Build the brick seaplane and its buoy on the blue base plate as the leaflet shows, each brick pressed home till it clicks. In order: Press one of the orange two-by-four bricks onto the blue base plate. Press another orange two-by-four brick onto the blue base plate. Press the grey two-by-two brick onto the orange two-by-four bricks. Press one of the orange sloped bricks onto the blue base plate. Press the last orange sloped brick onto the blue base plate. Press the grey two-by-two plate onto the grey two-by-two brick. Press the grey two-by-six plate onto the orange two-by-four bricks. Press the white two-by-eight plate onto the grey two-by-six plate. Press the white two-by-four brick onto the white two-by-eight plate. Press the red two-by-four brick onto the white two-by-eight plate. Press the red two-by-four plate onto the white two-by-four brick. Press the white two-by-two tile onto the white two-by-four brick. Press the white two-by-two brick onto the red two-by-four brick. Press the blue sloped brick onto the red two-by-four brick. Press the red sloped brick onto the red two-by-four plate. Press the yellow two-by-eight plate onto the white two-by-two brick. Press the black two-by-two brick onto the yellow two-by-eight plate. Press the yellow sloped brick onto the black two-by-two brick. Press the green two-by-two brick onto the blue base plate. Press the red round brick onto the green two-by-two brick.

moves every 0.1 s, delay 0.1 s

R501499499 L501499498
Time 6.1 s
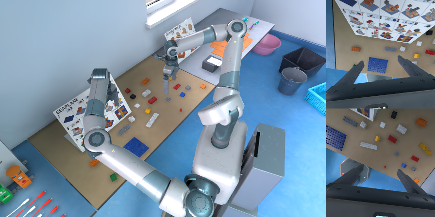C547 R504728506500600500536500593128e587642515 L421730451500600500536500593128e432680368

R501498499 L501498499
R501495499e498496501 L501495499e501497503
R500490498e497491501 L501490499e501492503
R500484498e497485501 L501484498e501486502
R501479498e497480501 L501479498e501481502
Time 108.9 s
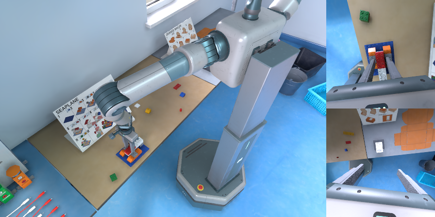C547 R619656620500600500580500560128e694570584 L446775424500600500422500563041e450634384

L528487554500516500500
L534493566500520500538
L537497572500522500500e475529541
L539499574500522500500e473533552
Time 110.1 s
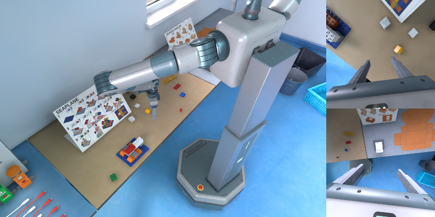C547 R619656620500600500580500560128e694570584 L478772491500600500480500598079e433658431

L541503575500523500500
L540504575501523500500
L540504575501523500500
L540505575501523500500e526510587
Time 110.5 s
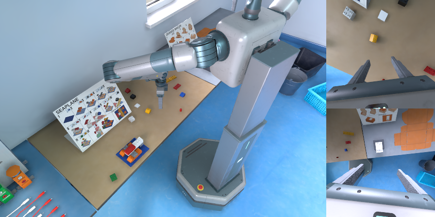C547 R619656620500600500580500560128e695570584 L491774515500600500505500600079e435666462

L540505575500523500500
L540505575500522500500
L540506575501522500500
L540507575501522500500
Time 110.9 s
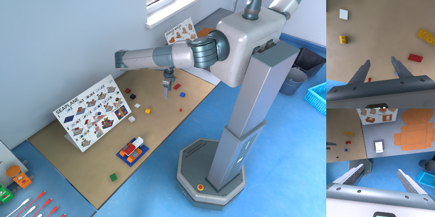C547 R620656620500600500580500560128e695570584 L503776540500600499530501595079e444669489

L539508573501522500500
L538509570501522500500
L532511560501519500500
L525511547501514499500
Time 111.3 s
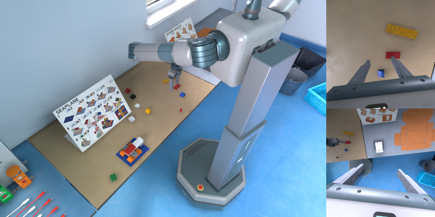C547 R620656620500600500580500560128e695570584 L515779564500600499553501585079e458671512

L515508528501509499500
L507504514
hold
hold
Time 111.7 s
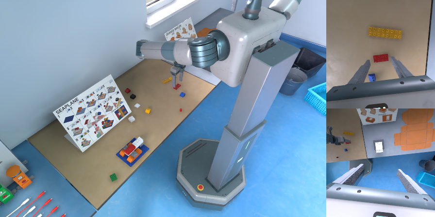C547 R620656620500600500580501560128e695570584 L520782574500600500561500579079e468673521

hold
hold
hold
hold
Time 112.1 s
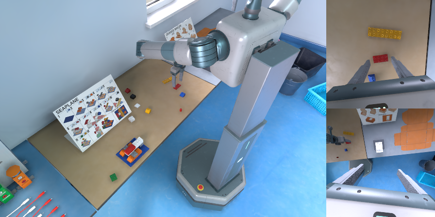C547 R620656620500600500580501560128e695570584 L520782574500600500561500579079e468673521

L499499498
L499499497
hold
hold
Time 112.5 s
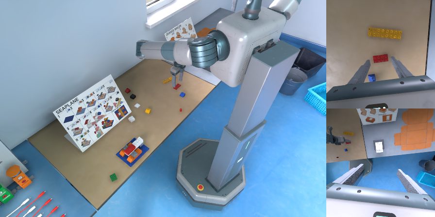C547 R620656620500600499580501560128e695570584 L520782574501600500561500579079e468673521

hold
L500512499500500501500
L501523499
L501525499
L501518499
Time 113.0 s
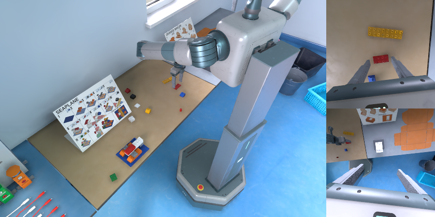C547 R620656620500600500580501560128e695570584 L520785574500600500561500579079e469675521

L500509499
L500503499500500500460
L500501498500500500460
L500500499500500500460
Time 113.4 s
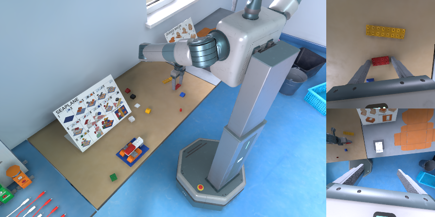C547 R620656620500600500580501560128e695570584 L520790574500600500561500579079e471678521

L500499499500500500490
L500499499500500500490
L500497499500500500490
L498494496501499500500
L491487481501494500500
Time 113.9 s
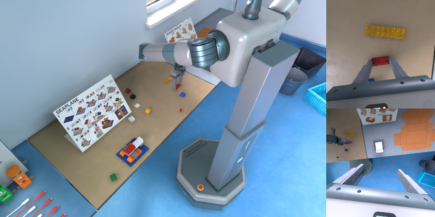C547 R620656620500600499580501560128e695570584 L521790574500600500561500579063e471678521

L482482462500488500500e467486477
L473479442500482500500e455486462
L466480429500477500500
L463482421500475500500
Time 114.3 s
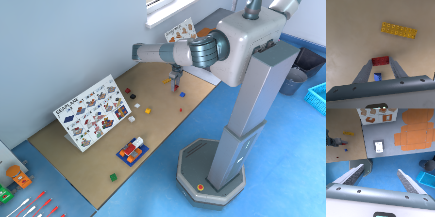C547 R620656620500600499580501560128e695570584 L515784562499600501550500587063e463674514

L462484419499473500500
L462485418499473499500
L462486418499473499500
L462487418500473500500
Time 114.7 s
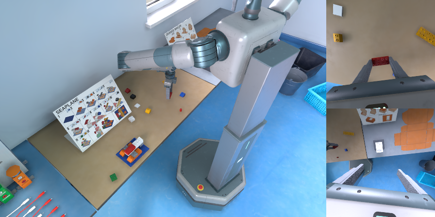C547 R620656620500600499580501560128e695570584 L503779536500600500522500597063e446672492

L462488417500473500500e471487412
L462489417500473500500e476483410
L461489417499473500500
L462490417499473500500
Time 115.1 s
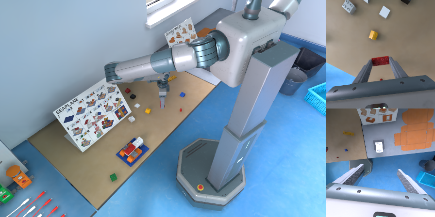C547 R620656620500600499580501560128e695570584 L490776510500600501492499600063e436669463

L462490417499473500500
L461491418500473500500
L461492418500473500500e509463406
L461493417500473501500e514459413
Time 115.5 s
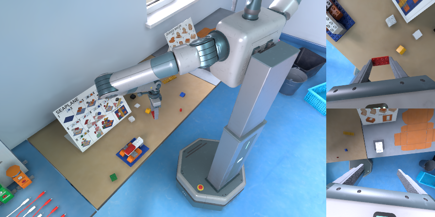C547 R619656620500600499580501560128e695570584 L478773483500600500462500593063e434661431

L462494417500473501500
L462495418500473501500
L463497420500473500500
L468502431500477500500
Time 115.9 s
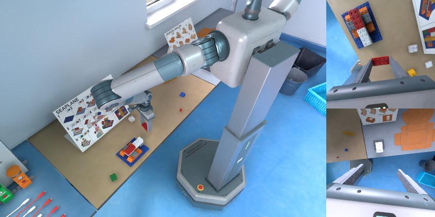C547 R619656620500600500580501560128e695570584 L466771456499600500436499577063e440647403

L475506446500482500500
L484506466
L492503483499495501500
hold
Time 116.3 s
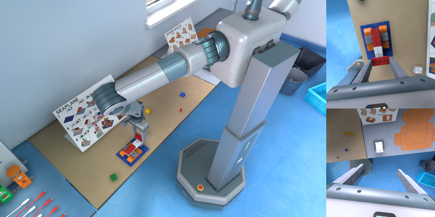C547 R619656619500600500580500560128e694570584 L458773440500600500423500564063e447639389

hold
L501499499
hold
L501499499501500500500
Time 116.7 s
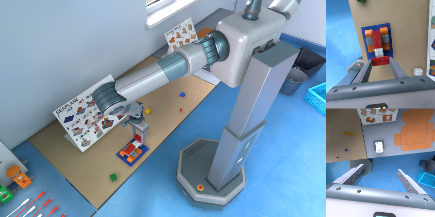C547 R619656620500600500580500560128e694570584 L458773439499600499422500563063e447638389

L501500499
L501503499501499499500
L501506499
L502505500
